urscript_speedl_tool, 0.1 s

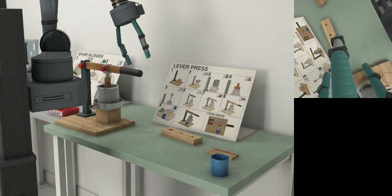R -21 154 1401, 36 93 -5, -49 14 -86, 85. Base. Camera 484, 0 22 98, 100 0 0

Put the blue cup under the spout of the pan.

speedl(in_tool([0.205, 0.033, 0.121, -0.02, 0.06, 0.05]), a=5)
rq_move(79)
set_base([0.000, 0.000, 0.00])
